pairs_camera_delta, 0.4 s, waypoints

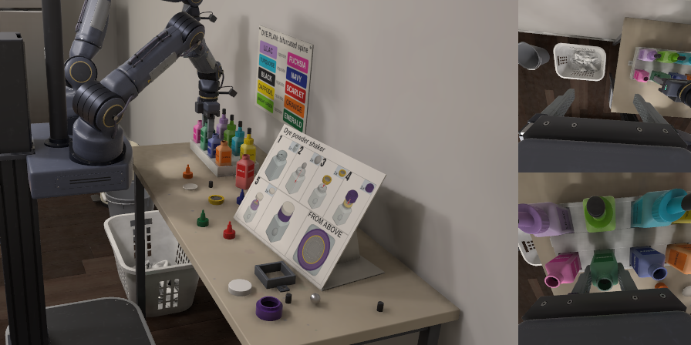R -182 -140 2160, -6 93 35, 40 35 -85, 43. L -258 -434 2297, -6 93 36, 39 35 -85, 110. Base. Camera 1582, 6 -93 -36

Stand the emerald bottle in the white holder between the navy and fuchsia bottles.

R: position x=-1 y=+15 z=+6 grip=-4 | L: position x=+0 y=+0 z=+0 rotation rx=+0.1 ry=+0.0 rz=+0.0 | base forward=+0 left=+0 turn_left=+0.0
